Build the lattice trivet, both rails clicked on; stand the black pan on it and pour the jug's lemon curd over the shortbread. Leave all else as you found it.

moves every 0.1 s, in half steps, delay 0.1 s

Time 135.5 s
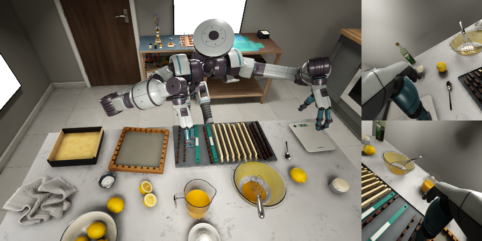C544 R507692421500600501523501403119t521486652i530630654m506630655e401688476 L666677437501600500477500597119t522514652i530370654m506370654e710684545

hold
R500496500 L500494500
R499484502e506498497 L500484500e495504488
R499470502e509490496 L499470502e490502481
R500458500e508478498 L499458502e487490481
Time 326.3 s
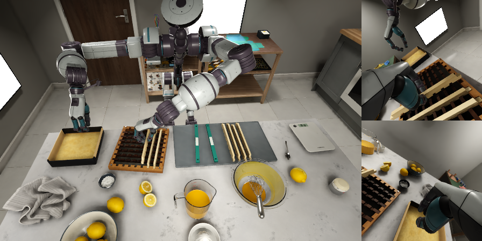C544 R380685429500600500496500400015t521540653i530575654m506576655e329646557 L453706425495600497600505493005t521454653i530429654m506429654e574618477

L498522499497500501500t501487496m500505498
hold
L500504500499500502500t501488496
hold
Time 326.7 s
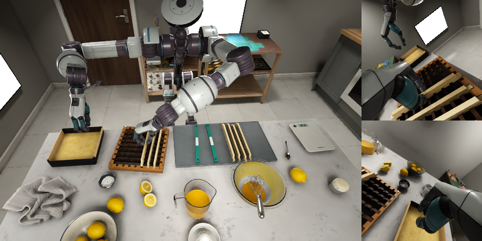C544 R380685429500600500496500400015t521540653i530575654m506576655e329646557 L452710425495600496600505493005t521454653i530429654m506429654e572620476

hold
L502498501500502500500
L502500501498506499500
L502502501
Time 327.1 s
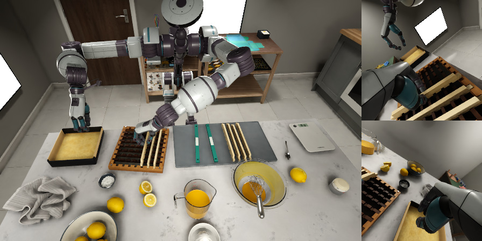C544 R380685429500600500496500400015t521540653i530575654m506576655e329646557 L452710425494600496599505491005t521454653i530429654m506429654e573621476

L500506500
L500508500
L500512500
L501510503
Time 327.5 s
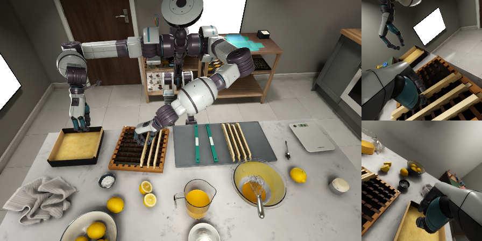C544 R380685429500600500496500400015t521540653i530575654m506576655e329646557 L452712425495600496599505490005t521454653i530429654m506429654e572622476

L500508504
L501510503503500499500
L500514500506500501500
L499516497506500501500
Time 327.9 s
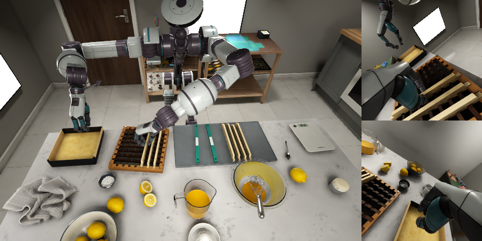C544 R380685430500600500496500400015t521540653i530575654m506576655e329646557 L453714425495600497599505490005t521454653i530429654m506429654e572623475

L499518497
hold
L500502500
hold
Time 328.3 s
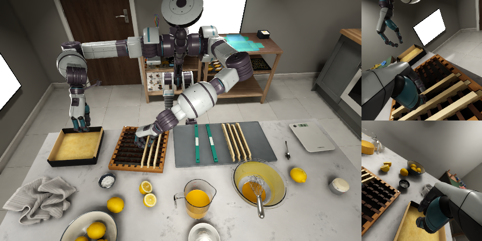C544 R380685429500600500496500400015t521540653i530575654m506576655e329646557 L452717425494600499599506490005t521454653i530429654m506429654e572626475

hold
Lt501490497i500506498m500504498
Lt500497499i500502499m500501499
Lt500501500i500499500m500499500
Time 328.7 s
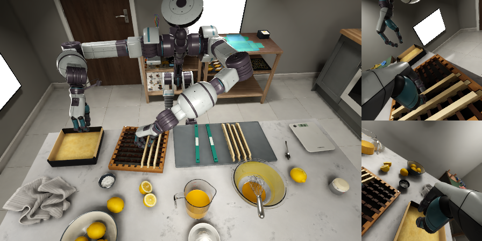C544 R380685429500600500496500400015t521540653i530575654m506576655e329646557 L452717425494600499599506490005t521454653i530429654m505429654e572626475

hold
Lt500501500i500499500m500499500
Lt500501500m500499500
Lt500503500i500498500m500498500
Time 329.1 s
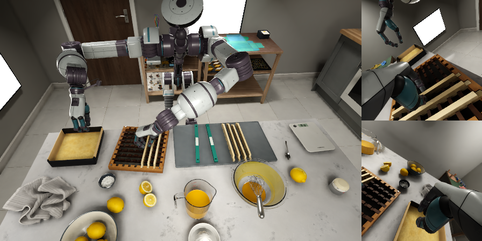C544 R380685429500600500496500400015t521540653i530575654m506576655e329646557 L452717425494600499599506490009t521456653i530427654m505427655e572626475

hold
Lt500503500
Lt500503500i500501500
hold
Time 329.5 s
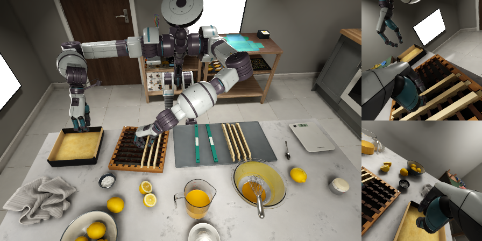C544 R380685429500600500496500400015t521540653i530575654m506576655e329646557 L452717425494600499599506490011t521457653i530425654m505425655e572626475

L500492500t500503501
L502480501
L504464500
L508456502t500499500
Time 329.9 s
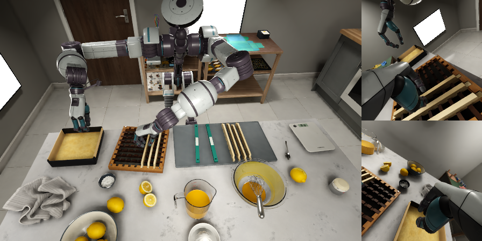C544 R380685429500600500496500400015t521540653i530575654m506576655e329646557 L453714425494600499599506490014t521460653i530426654m505425655e572625475

L521466503t500499500m500499500
L539480504501498498500i500499500
L563492506
L582498509501496498500i500498501
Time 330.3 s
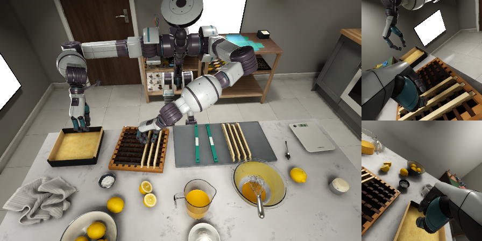C544 R380685429500600500496500400015t521540653i530575654m506576655e329646557 L459707426495600499599505491013t521459653i530426654m505425655e577620477

L597500511
L602498511501496498500t500501500
L603500512501496498500
L602500514501496498500
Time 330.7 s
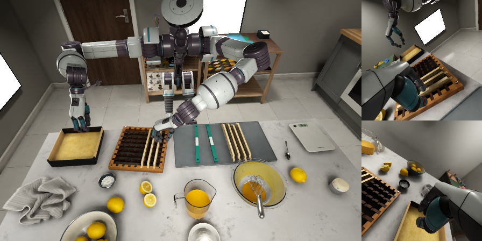C544 R380685429500600500496500400015t521540653i530575654m506576655e329646557 L479707428496600499600504494015t521460653i530424655m505424655e593618482

L605500513501496498500
L605500513501496498500
L603500512502496497500
L603500512502496497500
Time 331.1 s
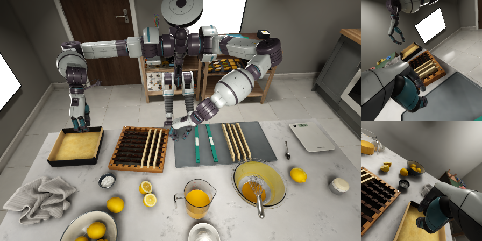C544 R380685429500600500496500400015t521540653i530575654m506576655e329646557 L502707431497600498600503497015t521460653i530424655m505424655e611617492

L603500512501494498500e569494553
L603500512501494498500
L603498512
L605500513502496497500
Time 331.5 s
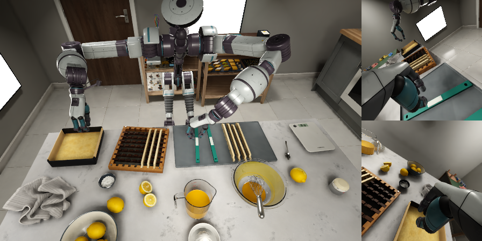C544 R380685429500600500496500400015t521540653i530575654m506576655e329647557 L524707433498600498600502501015t521460653i530424655m505424655e626616503

L604500510
L604500510501496498500
L603504512501496498500
L599508512502496497500e544508552
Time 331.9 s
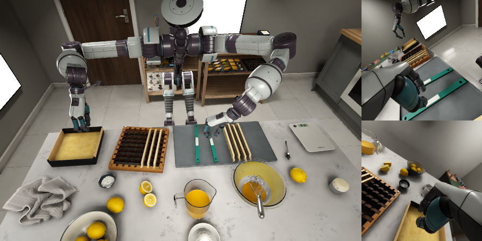C544 R380685429500600500496500400015t521540653i530575654m506576655e329647557 L547707436499600499600501504015t521460653i530424655m505424655e640619515

L585520511502496497500e534508542
L568530506501496498500
L546532503
L529524502
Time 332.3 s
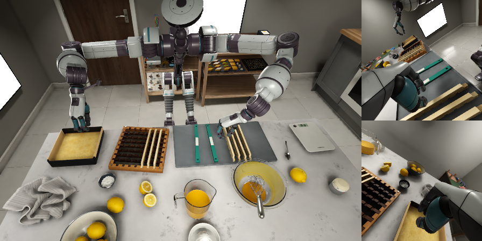C544 R380685430500600500496500400015t521540653i530575654m506576655e329646557 L564712438500600499600500507015t521460653i530424655m505424655e648622524

L513510501
hold
hold
hold
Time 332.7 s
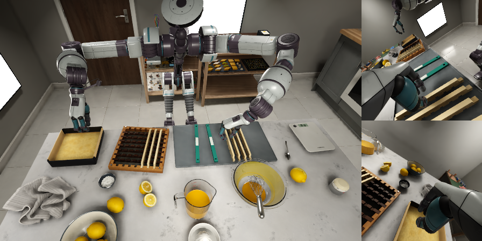C544 R380685429500600500496500400015t521540653i530575654m506576655e329646557 L567714438500600499600500507015t521460653i530424655m505424655e650624526

L498508499499498497500
L498514499
L498516499
L500516500
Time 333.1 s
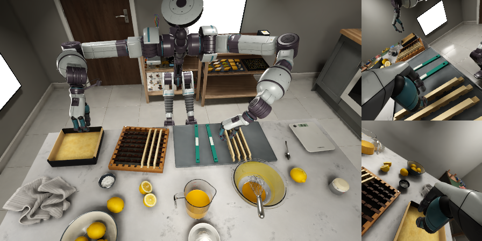C544 R380685429500600500496500400015t521540653i530575654m506576655e329646557 L567716438501600499600499508015t521460653i530424655m505424655e649624525

L500516500
L500514500
L500508500
hold
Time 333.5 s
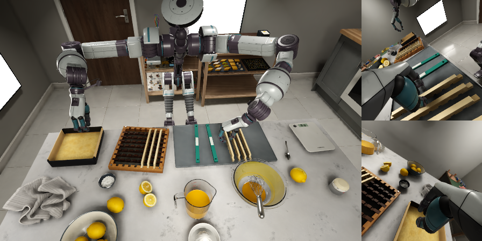C544 R380685429500600500496500400015t521540653i530575654m506576655e329646557 L567719438501600499600499508015t521460653i530424655m505424655e649625525

L500500500
hold
Lt500498500i500503500m500502500
L503500499t500494500i500506500m500505500
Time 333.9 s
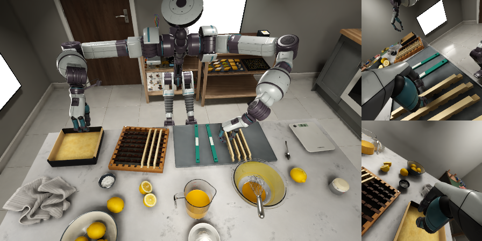C544 R380685429500600500496500400015t521540653i530575654m506576655e329646557 L567719438501600499600499508015t521460653i530424655m505424655e649626525

L504500500m500505500
Lt500497499i500504499m500502499
Lt501492498i499506498m500502499
L500490500t501490496i499507497m501502498
